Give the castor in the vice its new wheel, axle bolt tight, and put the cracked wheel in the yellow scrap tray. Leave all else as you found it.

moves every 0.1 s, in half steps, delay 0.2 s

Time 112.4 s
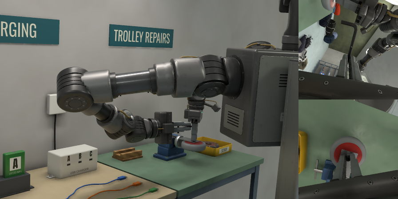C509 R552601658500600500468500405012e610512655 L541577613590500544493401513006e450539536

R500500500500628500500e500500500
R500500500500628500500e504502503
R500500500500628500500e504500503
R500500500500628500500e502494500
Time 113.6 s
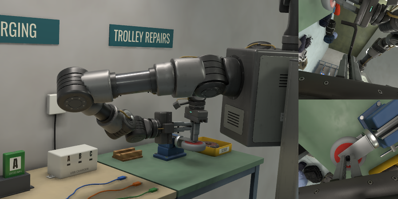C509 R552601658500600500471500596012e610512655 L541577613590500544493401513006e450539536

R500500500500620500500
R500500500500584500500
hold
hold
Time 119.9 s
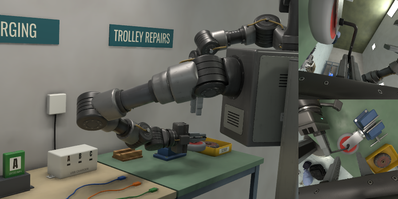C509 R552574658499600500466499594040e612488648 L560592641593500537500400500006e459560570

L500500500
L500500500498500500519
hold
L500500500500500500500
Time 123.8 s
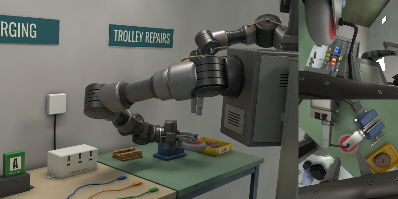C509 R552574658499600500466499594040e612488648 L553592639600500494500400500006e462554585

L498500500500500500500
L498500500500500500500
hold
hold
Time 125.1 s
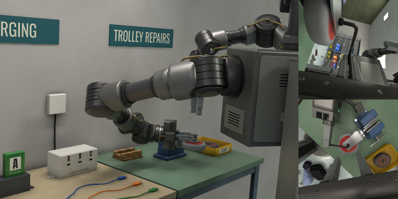C509 R552574658499600500466499594040e612488648 L553592639599500490500400500006e463553587

L483502505
L496500499500500500500
hold
hold
hold
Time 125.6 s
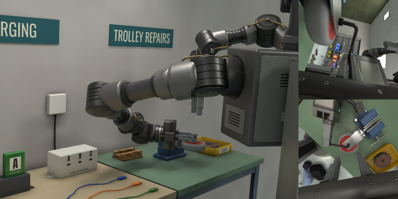C509 R552573658499600501466499594040e612488648 L553592639599500489500400500006e463553587

hold
hold
L494502499500498500500
L498502500500494500500
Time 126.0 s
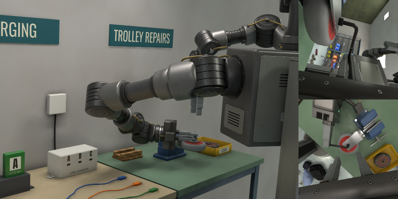C509 R552574658499600500466499594040e612488648 L553592639599500490500400500006e463553587

L504500501500488500500
L506500501500486500500
L506500501500488500500
L504498501
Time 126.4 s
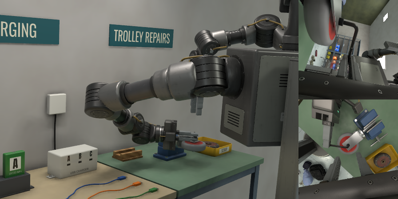C509 R552574658499600500466499594040e612488648 L553592639600500493500400500006e462554586

L502498500502498500500
L500496500504500501500
L500496498506500499500
L500494498506500499500
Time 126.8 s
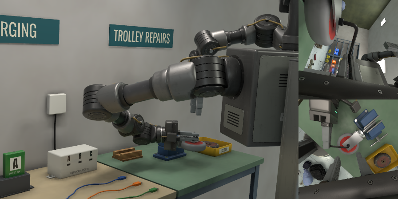C509 R552574658499600500466499594040e612488648 L554592639600500498500400500006e462555583

L502492498
L502490500
L500492500
hold
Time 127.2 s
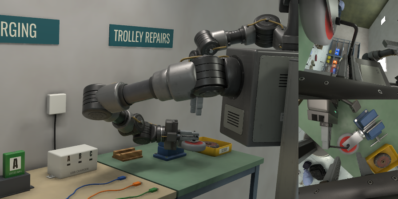C509 R552574658499600500466499594040e612488648 L554592639600500498500400497006e461555583

L500498500
hold
hold
hold
L500494498
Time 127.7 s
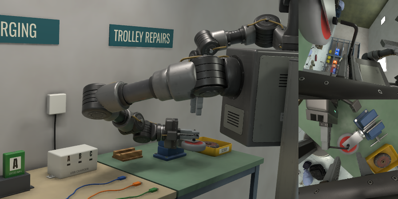C509 R552574658499600500466499594040e612488648 L554590639600500497500400496006e461554583

L497486495
L488476486
L478470474
L464466460
L451466452502500502500
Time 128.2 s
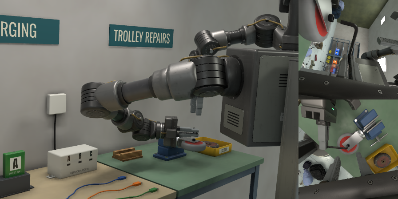C509 R552574658499600500466499594040e612488648 L553588638600500498500400496006e460553581

L438472460505502509500
L425482476509502520500
L412498506514504537500e484418489
L401510535518506550500
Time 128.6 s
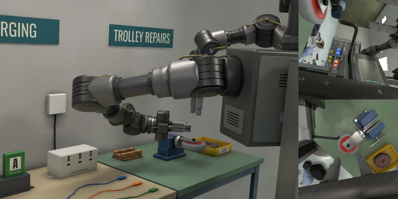C509 R552574658499600500466499594040e612488648 L543582629600504498503400495006e455547571

L409516564521510558500
L425518585521512560500
L441516604520512562500
L453514616520514562500
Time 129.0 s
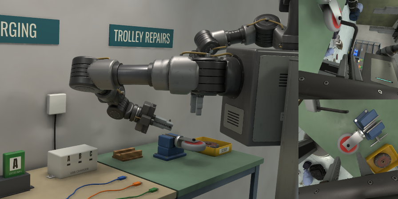C509 R552574658499600501466499594040e612487648 L525584636594534496533407483006e453531573

L464510622518516562500e577406628
L474510623518516562500
L482512621516518561500
L491520616514518561500
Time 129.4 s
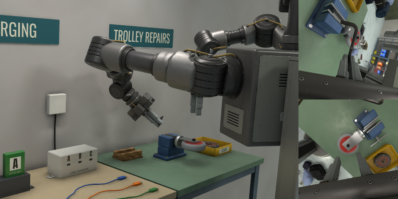C509 R552574658499600500466499594040e612487648 L516586657574567494563429468006e463516594

L487540605514520561500
L479564592512522561500e618510598
L467588578510522562500e617550592
L463602567508522560500e612580581
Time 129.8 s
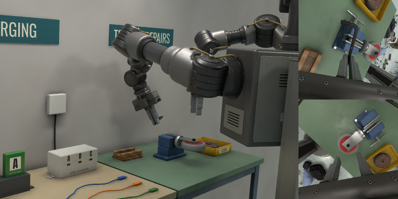C509 R552574658499600500466499594040e612488648 L513591678542591495579460454006e484505616

L464606557506520554500e607590568
L472600546503518545500e603598553
L483590528503512531500e578590533
L493574515e548574518
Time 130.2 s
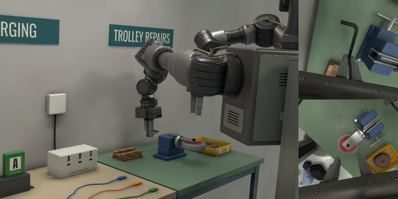C509 R552574658499600500466499594040e612487648 L506610690507600495581491442006e504517632

L497556506e525550506
L500544500e516538503
L500524502e508520501
L502514500500500502520e506510501
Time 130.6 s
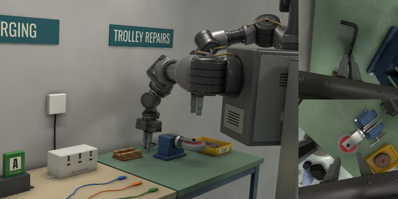C509 R552574658499600500466499594040e612487648 L505623693497600496579500439006e515531636

hold
L502500500
hold
hold
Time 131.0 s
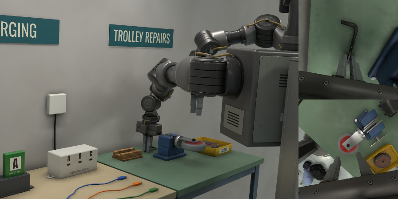C509 R552574658499600500466499594040e612488648 L505626693496600496579500439017e517534637

hold
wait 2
R505490497500500500540 L502494500
R507478493500500500540 L500488500
R512458488500500500540 L500474500
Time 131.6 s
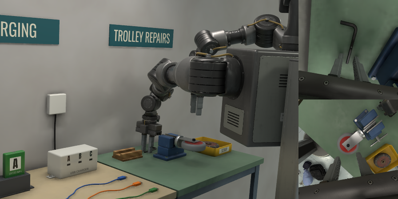C509 R552574658499600500466499594040e612488648 L505626693496600496579500439026e517534637

R517444484500500500540 L500460498
R521434481500500500540 L500438500
R522436479500500500530 L500420498
R517448482 L500406500
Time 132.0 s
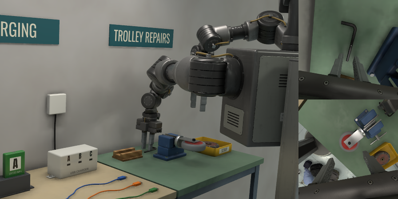C509 R554567657499600501466499594080e615483648 L505622693496600496579500439026e516531636

R512464488 L502396500500500500540
R507482495 L500392500500500500540
L500392498500500500540
L500396498498500500540
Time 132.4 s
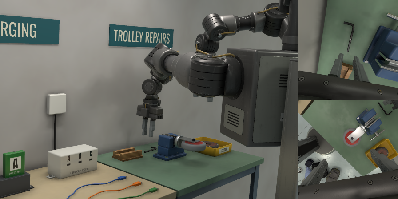C509 R557558653499600501466499594110e619476646 L505607693496600496579501439026e513518635

R500500500 L500402500498500500540e519436493
L502424500500500500540e521452497
L500448500500500500540e509464493
L500476498500500500528
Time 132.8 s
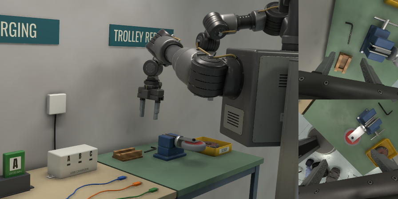C509 R557556653499600500466499594110e620476646 L505585693496600496579500439068e514506634

hold
hold
hold
hold
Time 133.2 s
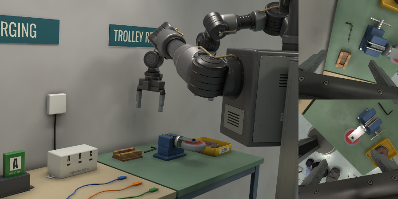C509 R557556653499600500466499594110e620476646 L505578693496600496579501439110e515501633

hold
hold
hold
hold
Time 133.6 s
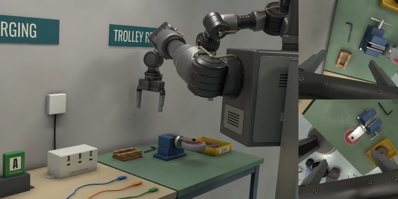C509 R557556653499600500466499594110e620476646 L505578693496600496579501439110e515501633

hold
hold
hold
hold
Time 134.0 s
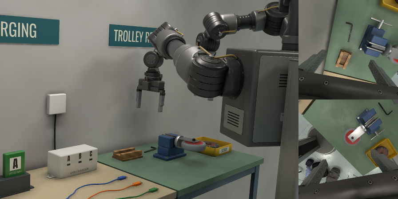C509 R557556653499600500466499594110e620476646 L505578693496600496579501439110e515501633

done
